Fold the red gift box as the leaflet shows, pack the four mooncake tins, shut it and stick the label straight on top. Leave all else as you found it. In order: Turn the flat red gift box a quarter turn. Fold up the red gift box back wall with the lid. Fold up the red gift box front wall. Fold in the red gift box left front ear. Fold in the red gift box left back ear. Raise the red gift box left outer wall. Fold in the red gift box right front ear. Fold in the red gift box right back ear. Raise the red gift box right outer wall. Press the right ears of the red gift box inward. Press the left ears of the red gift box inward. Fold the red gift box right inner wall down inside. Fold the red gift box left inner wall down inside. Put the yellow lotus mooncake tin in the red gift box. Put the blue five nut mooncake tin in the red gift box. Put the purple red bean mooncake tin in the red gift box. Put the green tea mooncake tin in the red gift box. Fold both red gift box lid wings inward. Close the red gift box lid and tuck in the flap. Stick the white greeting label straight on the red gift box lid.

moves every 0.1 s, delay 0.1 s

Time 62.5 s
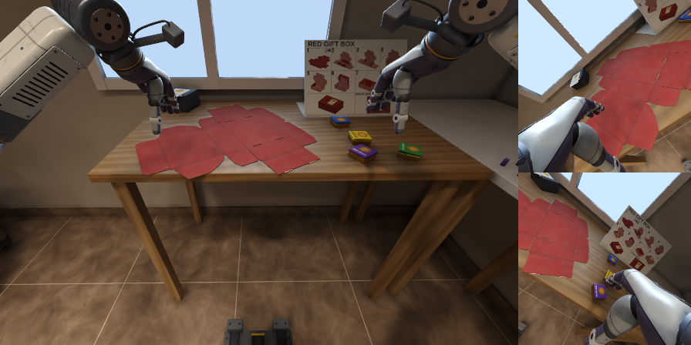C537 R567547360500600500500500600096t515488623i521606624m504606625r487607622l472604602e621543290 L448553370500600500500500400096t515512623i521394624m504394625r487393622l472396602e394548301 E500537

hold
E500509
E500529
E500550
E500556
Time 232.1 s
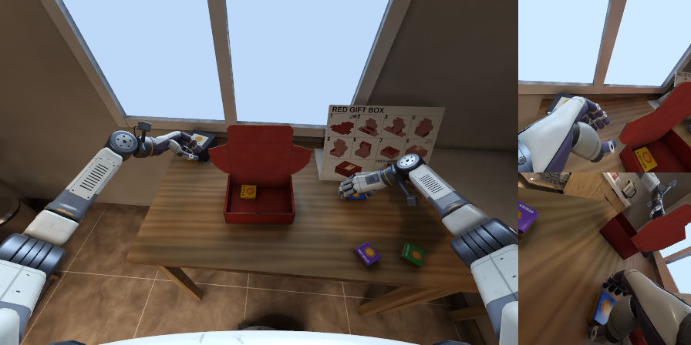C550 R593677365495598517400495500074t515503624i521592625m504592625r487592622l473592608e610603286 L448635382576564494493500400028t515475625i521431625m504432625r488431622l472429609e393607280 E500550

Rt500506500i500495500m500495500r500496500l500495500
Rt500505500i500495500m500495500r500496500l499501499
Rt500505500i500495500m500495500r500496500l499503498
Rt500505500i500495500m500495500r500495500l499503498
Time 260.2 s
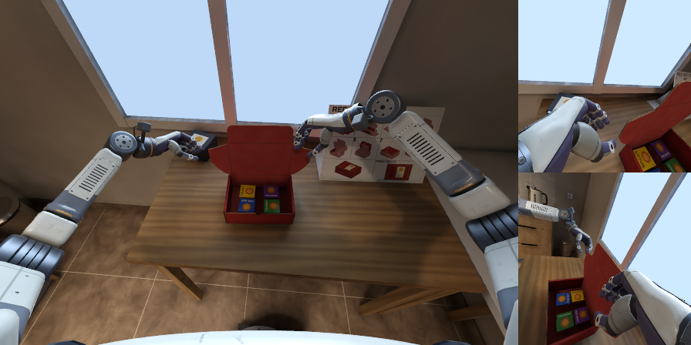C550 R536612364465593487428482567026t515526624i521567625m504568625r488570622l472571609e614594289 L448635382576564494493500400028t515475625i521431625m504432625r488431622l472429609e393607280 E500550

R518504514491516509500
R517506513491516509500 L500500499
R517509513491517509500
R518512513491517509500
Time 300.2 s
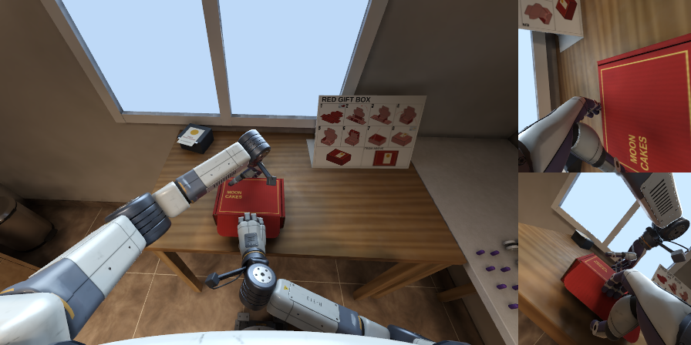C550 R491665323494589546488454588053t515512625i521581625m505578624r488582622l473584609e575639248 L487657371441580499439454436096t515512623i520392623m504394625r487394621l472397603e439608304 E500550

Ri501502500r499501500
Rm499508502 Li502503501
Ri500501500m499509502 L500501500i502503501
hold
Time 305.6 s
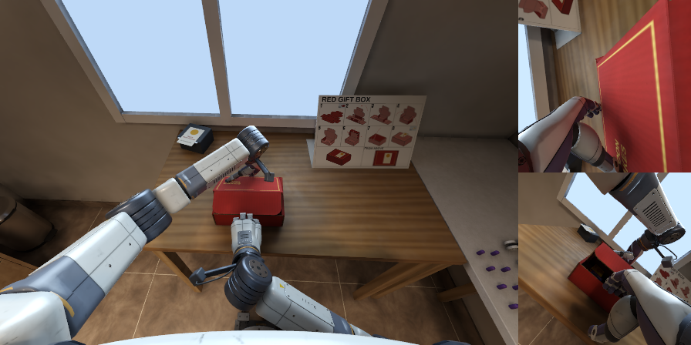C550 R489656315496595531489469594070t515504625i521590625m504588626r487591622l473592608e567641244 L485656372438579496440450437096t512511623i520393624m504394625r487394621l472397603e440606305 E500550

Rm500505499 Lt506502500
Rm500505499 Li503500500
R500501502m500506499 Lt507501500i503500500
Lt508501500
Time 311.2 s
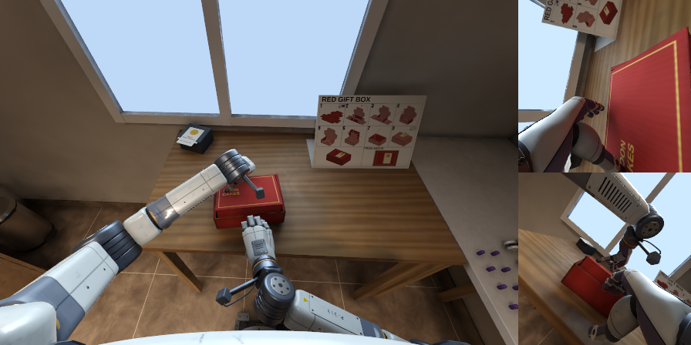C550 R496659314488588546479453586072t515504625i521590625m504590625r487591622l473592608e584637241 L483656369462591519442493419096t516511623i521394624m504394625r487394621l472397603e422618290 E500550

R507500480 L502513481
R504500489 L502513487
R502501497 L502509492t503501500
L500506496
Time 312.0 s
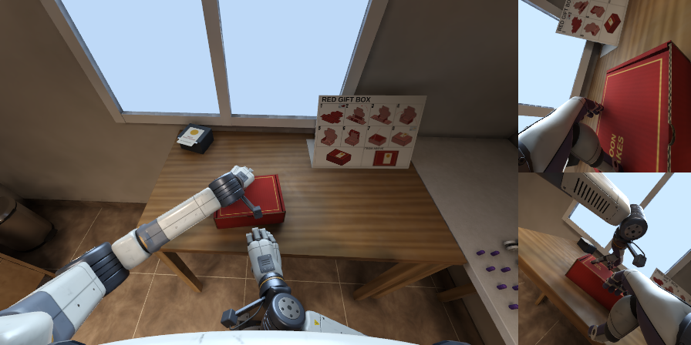C550 R499659306489588546479453586072t515504625i521590625m504590625r487591622l473592608e588636234 L484660362468591527442504418096t513511623i520393624m504394625r487394621l472397603e418622282 E500550

R508493506495497498500t500504500i500497500 L500493499t502484502i501513502m500513501r500512500l500510505
R518485513490493495500t500501500i500499500e519492527 L501479501500500499500m500513501r500512500
R526479518486490492500e525488540 L502463507501501497500t500486500i501513500m500512500r500512500l500510504
R527478519485489491500e524485544 L503454513502502495500t500490500i500510500m500511500r500512500l500511502
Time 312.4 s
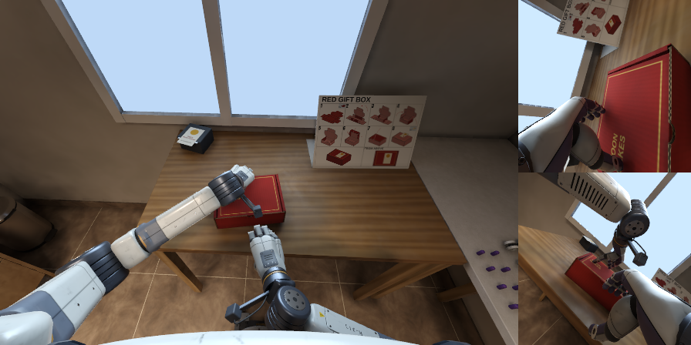C550 R502657308489591540475458587068t515506625i521588625m504589625r487589622l473590609e591635239 L484656362468591527442504419080t515500625i521404626m504404626r487404621l472405607e418622283 E500550

R526477518484489491500e522482545 L502449520504503491500t500489500i500511500m500512500r500512500l500511501
R525477517484490492500e520479545 L501447524505504489500t500486500i500512500m500512500r500512500l500513500
R526477517484490492500 L500445526506505487500t500489500i500511500m500512500r500512500l500510500
R527478518484490492500 L501445527506506487500t500492500i500511500m500507500r500510500l500505500
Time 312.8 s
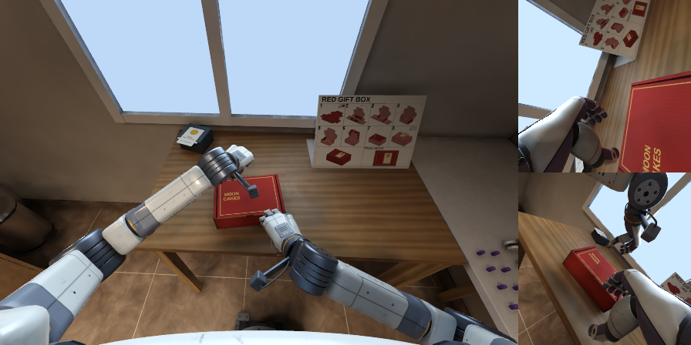C550 R512648314496598520458480589069t515505625i521589625m504589625r487589622l473590609e600628255 L485638369478592532440514421054t515486625i521417626m504418626r487418621l472419609e415617288 E500550

R530476518485489492500 L502452530507506485500t500498500i500505500m500506500r500505500l500503500e492483513
R534473517485489492500 L502460534508506483500t500498500i500505500m500504500r500503500
R539469513488490494500 L502474536508507482500t501492498i500505499m500504499
R542467509491491496500 L502486537508507482500t500498500i500502500m500501500
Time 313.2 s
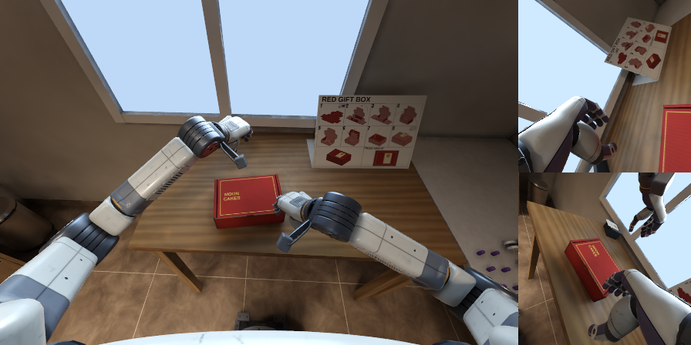C550 R526638321507600499444505583069t515505625i521589625m504589625r487589622l473590609e610615272 L487617382502590543439535429037t515479625i521427626m504427626r488427622l472425609e412610293 E500550

R545466504494493498500 L503495538508507482500
R545466502497494500500 L504499537509507481500
R542468501498495501500 L503501535508507482500
R537472500499496501500 L502502531508506484500t500501500
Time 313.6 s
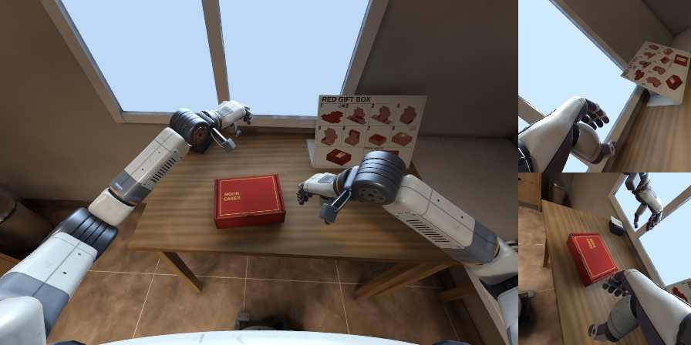C550 R541626323510599493437512577069t515505625i521589625m504589625r487589622l473590609e620605271 L489615395524584549442553438034t515477624i521429626m504428626r488428622l472426609e413608295 E500550

R533475500499496500500 L501500528507505486500e505489512
R531477501499497500500 L501501526506504487500e515498510
R530478501499497500500 L502501526505504488500e530509507
R530478501499497501500 L502501525505504489500e542515505
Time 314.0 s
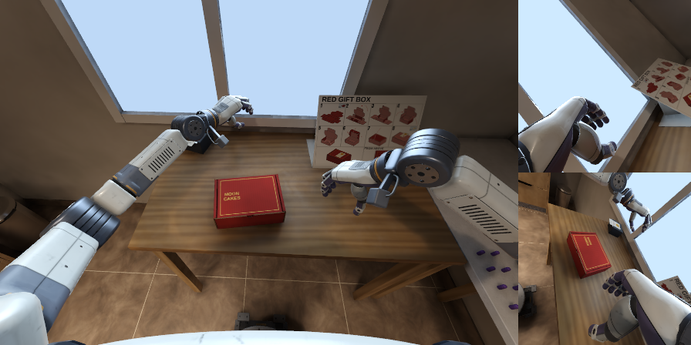C550 R554616323510599493433512573069t515505625i521589625m504589625r487589622l473590609e630593265 L490615407543572554450569448034t515478625i521428626m504428626r488428622l472426609e415605299 E500550

R535475501500496501500 L503501516504503492500
R541471501499496501500 L502501507503502496500
R545467500499495501500
R544467499499495500500
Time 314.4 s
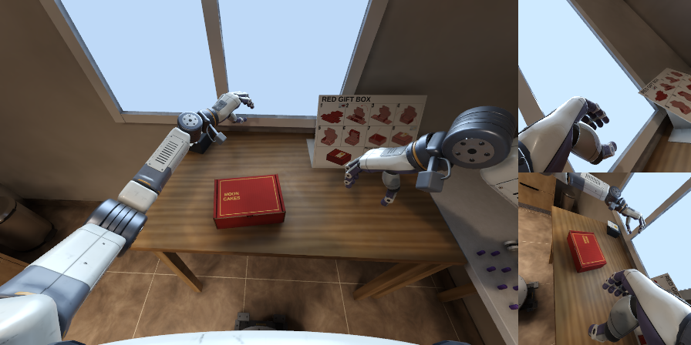C550 R567606323509599492429512570069t515505625i521589625m504589625r487589622l473590609e637582257 L491615413553564555456577453035t515478624i521428626m504428626r488428622l472426609e427609300 E500550

R532475500500496500500
hold
hold
R500501501
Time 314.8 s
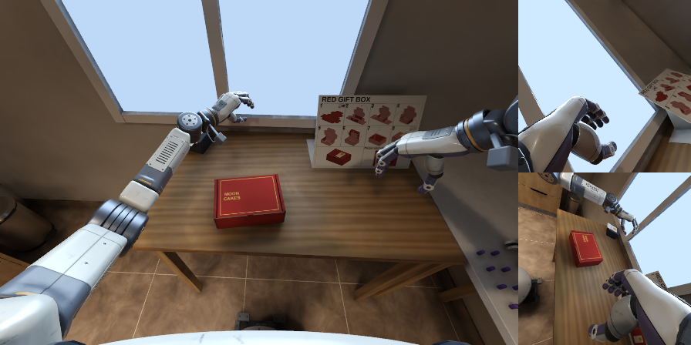C550 R580596324509599492426511566069t515505625i521589625m504589625r487589622l473590609e641572251 L491615414553564556456577454035t515478624i521428626m504428626r488428622l472426609e427609301 E500550

hold
B501500502
B504499512
B508499528
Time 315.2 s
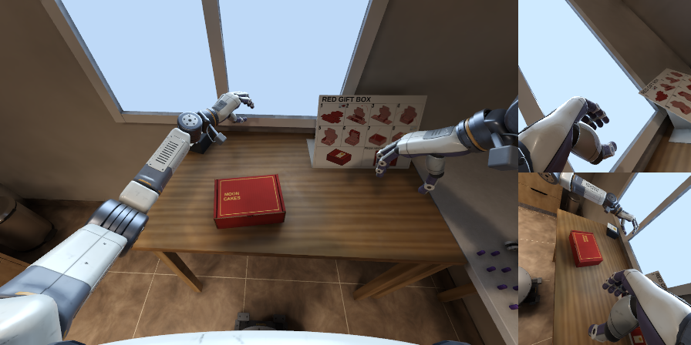C550 R580596324509599492426512566069t515505625i521589625m504589625r487589622l473590609e641572251 L491615414553564556456577454035t515478624i521428626m504428626r488428622l472426609e427609301 E500550

B513500545
B518499559
B521497568
B522496572
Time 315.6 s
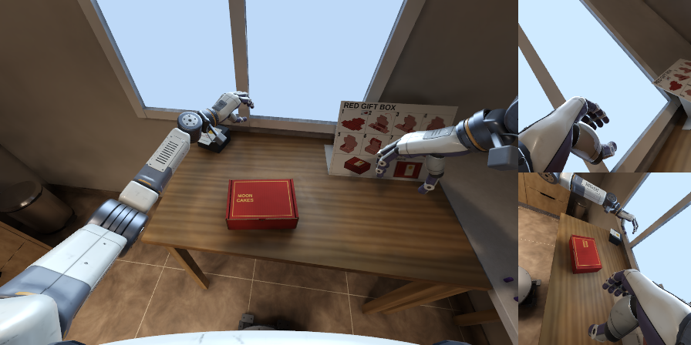C550 R580597324509599492426512566069t515505625i521589625m504589625r487589622l473590609e641572252 L491615414553564556456577454035t515478624i521428626m504428626r488428622l472426609e427609301 E500550

B522495572
B520495567
B517495557
B512495544
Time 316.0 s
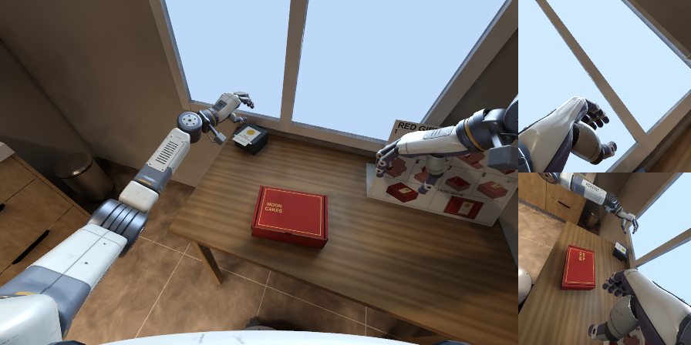C550 R580597324509599492426512566069t515505625i521589625m504589625r487589622l473590609e641572251 L491615413553564555456577454035t515478624i521428626m504428626r488428622l472426609e427609300 E500550

B508496530
hold
hold
hold
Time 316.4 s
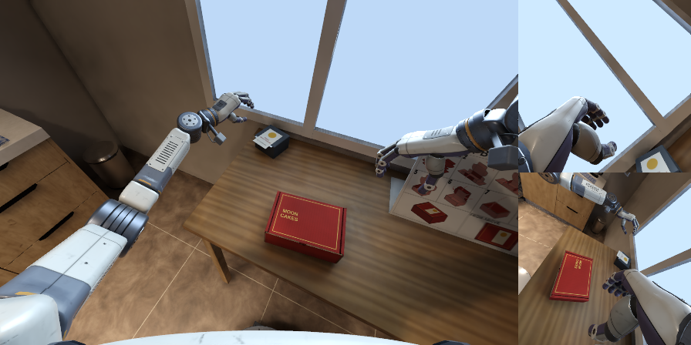C550 R580597323509599492426512566069t515505625i521589625m504589625r487589622l473590609e641572251 L491615413553564555456577454035t515478624i521428626m504428626r488428622l472426609e428609300 E500550

hold
hold
hold
hold
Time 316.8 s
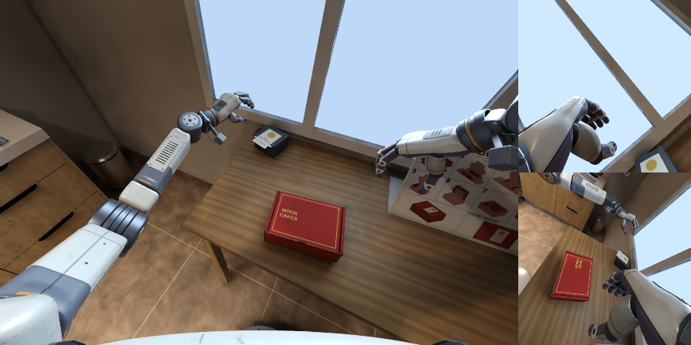C550 R580597324509599492426512566069t515505625i521589625m504589625r487589622l473590609e641572251 L491615414553564556456577454035t515478624i521428626m504428626r488428622l472426609e427609301 E500550

hold
hold
hold
hold
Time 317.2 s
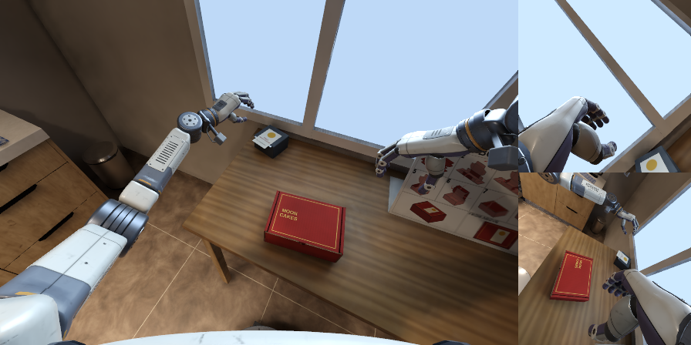C550 R580597324509599492426512566069t515505625i521589625m504589625r487589622l473590609e641572251 L491615414553564556456577454035t515478624i521428626m504428626r488428622l472426609e427609301 E500550

hold
R500503500e500503500 L500503500e500503500
R500508500e500508500 L500508500e500508500
R500515500e500515500 L500516500e500516500
R500521500e500521500 L500522500e500521500
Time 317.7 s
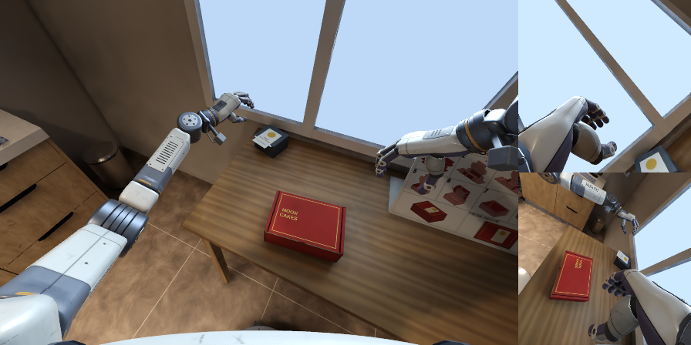C550 R580597324509599492426512566069t515505625i521589625m504589625r487589622l473590609e641573251 L491615414553564556456577454035t515478624i521428626m504428626r488428622l472426609e427610301 E500550

R500527500e500523498 L500527500e502525499
R500529500e500523498 L500528500e503525499
R500527500e500522498 L500526500e502524499
R500524500e500522499 L500523500e501523500
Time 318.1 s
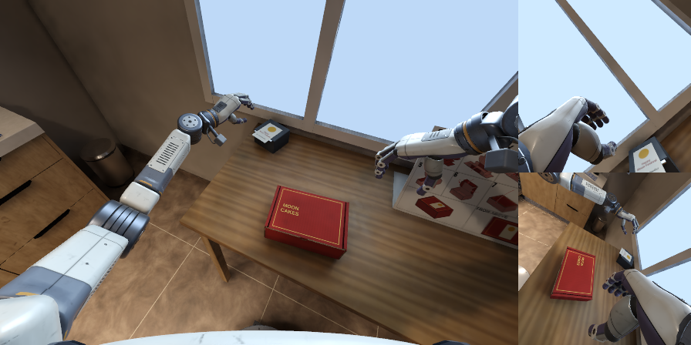C550 R580598324509599492426512566069t515505625i521589625m504589625r487589622l473590609e641572250 L491616413553564555456577454035t515478624i521428626m504428626r488428622l472426609e428610300 E500550

R500521500e500523500 L500522500e499522500
R500521500e500522500 L500522500e500522500
R500521500e500522500 L500521501e500522500
R500523500e500523500 L500523500e500523500
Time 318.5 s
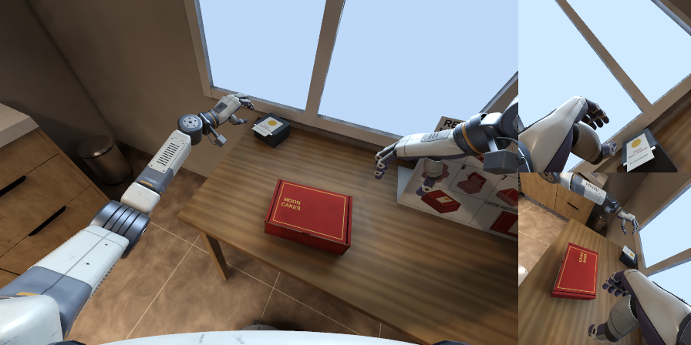C550 R580598324509599492426512566069t515505625i521589625m504589625r487589622l473590609e641572250 L491617413553564555456577454035t515478624i521428626m504428626r488428622l472426609e428610300 E500550

R500523500e500523500 L500524500e500523500
R500522500e500523500 L500522500e499523500
R500524500e500523500 L500523500e500524500
R500523500e500524500 L500522500e499524500
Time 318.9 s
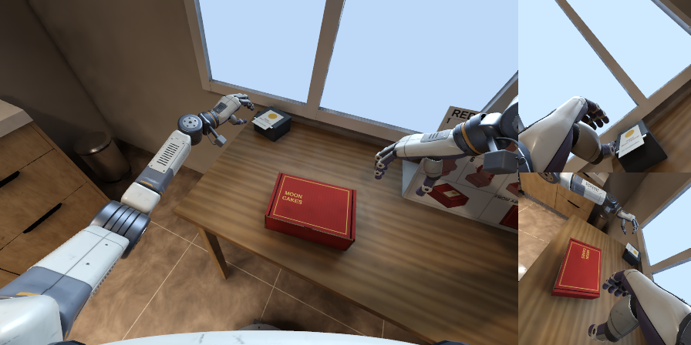C550 R580598324509599492426512566069t515505625i521589625m504589625r487589622l473590609e641573250 L491617414553564555456577454035t515478624i521428626m504428626r488428622l472426609e428611300 E500550

R500525500e500525500 L500525500e500524500
R500523500e500524500 L500523500e500523500
R500523500e500523500 L500524500e500523500
R500521500e500523500 L500522500e499522500
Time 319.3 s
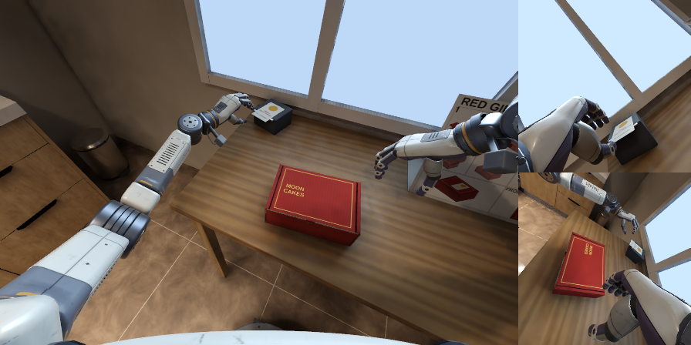C550 R580598324509599492426512566069t515505625i521589625m504589625r487589622l473590609e641572250 L491617414553564555456577454035t515478624i521428626m504428626r488428622l472426609e428610300 E500550

R500519500e500523502 L500519500e498521501
R500513500e499520502 L500512500e497516501
Le498509501
L500501500
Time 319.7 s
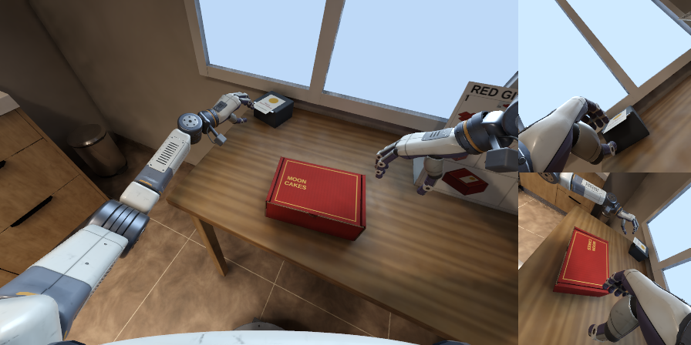C550 R580597324509599492426512566069t515505625i521589625m504589625r487589622l473590609e641572251 L491615413553564555456577454035t515478624i521428626m504428626r488428622l472426609e428609300 E500550

hold
hold
hold
R500501500 L507502509t500495500i500504500m500505500r500505500l500505500
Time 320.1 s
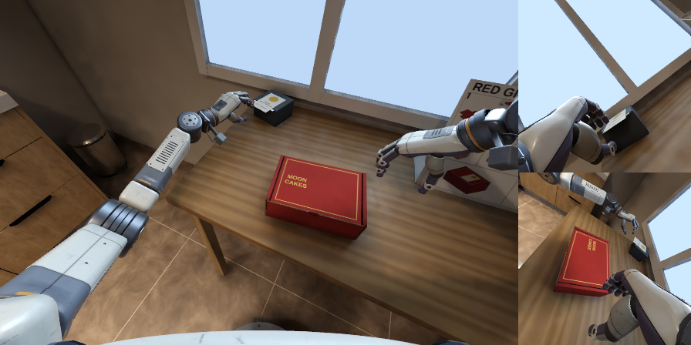C550 R580596324509599492426512566069t515505625i521589625m504589625r487589622l473590609e641572251 L491615414553564556456577454035t515478624i521428626m504428626r488428622l472426609e427609301 E500550

L514503517t500492498i500504499m500503499
L519502521t500496500i500504500m500504500r500504500
L518502519t500492498i500505499m500502499
L514501515t500501501i500501500m500501500
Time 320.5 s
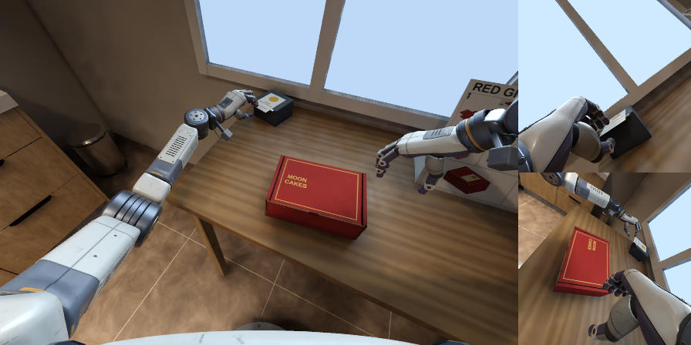C550 R580597323509599492426512566069t515505625i521589625m504589625r487589622l473590609e641572251 L497616420554564555456577454024t515472624i521433625m504432625r488432622l472430609e437605306 E500550

L511501512t500495499i500503499m500502499
L509501511t500504501i500498500m500500501
L509501510
L507501506i500498501
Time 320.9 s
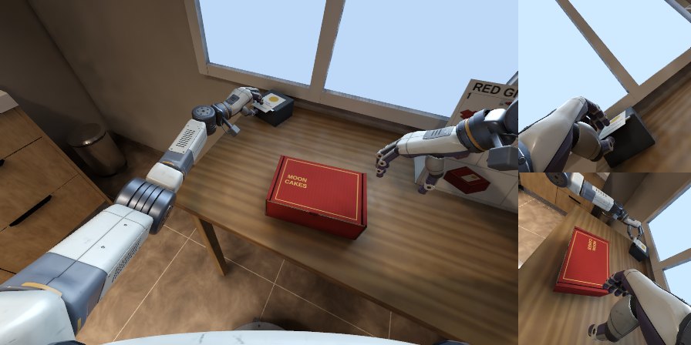C550 R580597324509599492426512566069t515505625i521589625m504589625r487589622l473590609e641572251 L501616425553564555456577454023t515472624i521434625m504433626r488432622l472430609e445599310 E500550

hold
hold
hold
hold
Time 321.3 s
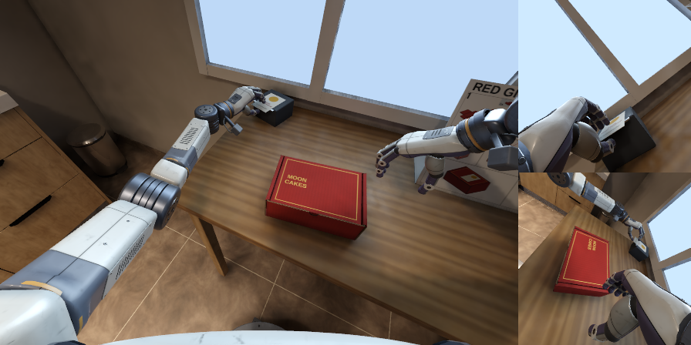C550 R580597324509599492426512566069t515505625i521589625m504589625r487589622l473590609e641572251 L502616425553564555456577454025t515473624i521433625m504433626r488432622l472430609e446599310 E500550

R501500500500499500500 L500500501t500495500i500505500m500506499r500505500l500505500
R501499499
Li500506500m500506500r500505500l500505500
R500499499500499500500 Lt500496500i500506500m500505500r500505500l500505500
Lt500496500i500506500m500505500r500505500l500505500
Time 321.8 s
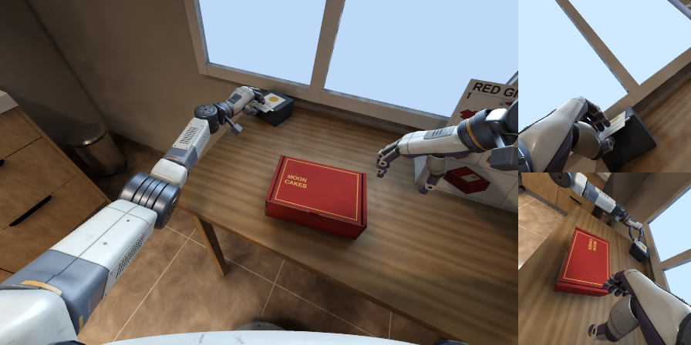C550 R580596323509599492425512565069t515505625i521589625m504589625r487589622l473590609e641572251 L502616425553564555456577454015t515469624i521438626m504439625r488438622l472435609e446598311 E500550

Lt500496500i500506500m500505500r500505500l500505500
Lt500496500i500506500m500505500r500505500l501505500
Lt500496500i500506500m500505500r500505500l501505500
Lt500496500i500505500m500505500r500505500l500505500
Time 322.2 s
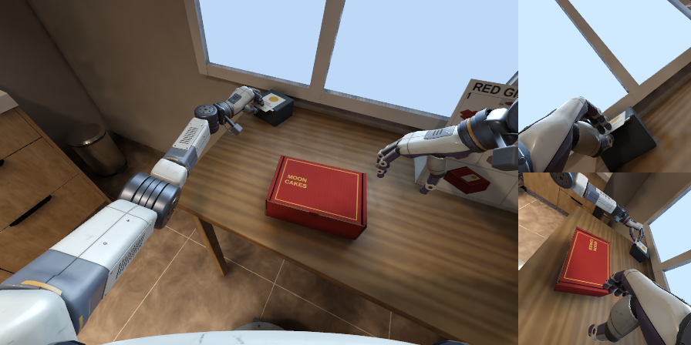C550 R580596323509599492425512565069t515505625i521589625m504589625r487589622l473590609e641572251 L502616425553564555456577454005t515465624i521444626m504444625r488443622l472441609e446598310 E500550

L500499500t500495500i500501499m500501500r500505500l500505500
L500494500t500495499i500505499m500502499r500507500l500507500
L500487500t501489496i500508497m500503498
L501482500t502484493i499510495m501505497r500504499
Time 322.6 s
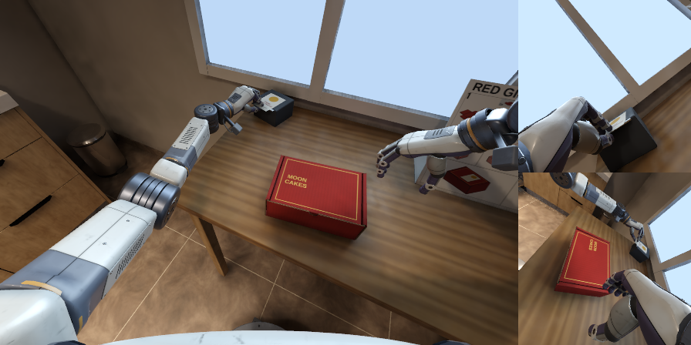C550 R580596323509599492425512565069t515505625i521589625m504589625r487589622l473590609e641572251 L502615425553564556456577454002t515464625i521447626m504446626r487449622l472447609e446598311 E500550

L500480500t502484494i499510496r501504498
L499478499i499511496m501505498
L499476500
L500472500e485490505
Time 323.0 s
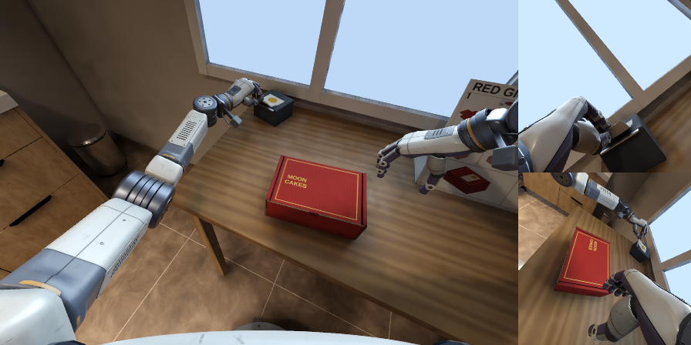C550 R580596323509599492425512565069t515505625i521589625m504589625r487589622l473590609e641572251 L502608425553564556456577454000t515459623i521449626m505448625r488454621l473451609e443597311 E500550

L501468500e484487506
L501465498e483486505
L502466494499499500500e483489503
L507476483499498501500e475496498
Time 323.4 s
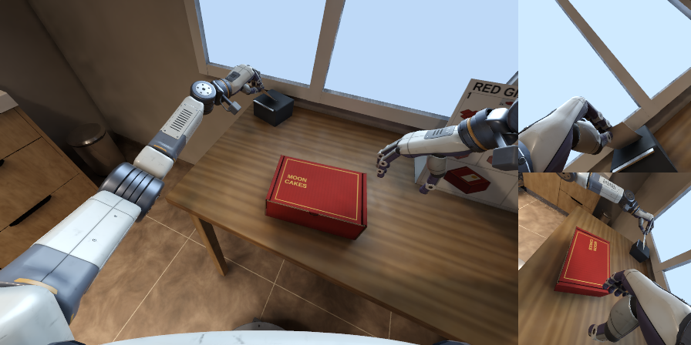C550 R580596323509599492425512565069t515505625i521589625m504589625r487589622l473590609e641572251 L502594425553564556456577454000t516460624i522450626m505448625r488454621l473451609e436592313 E500550

L513488472499496501500e473507492
L518497464499496501500e479518487
L519498462499495500500
R500500500 L518499462499495500500m500506497
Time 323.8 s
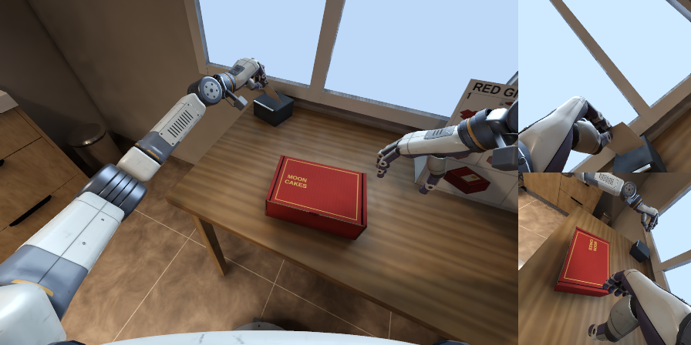C550 R580596323509599492425512565069t515505625i521589625m504589625r487589622l473590609e641572251 L507590414549566557457576451000t516460624i522450626m505448625r488454621l473451609e428597309 E500550

L520499459499494500500e514538478
L522499455499493500500e522540475
L523499450498492501500e525537474
L524499448498492501500e519529477
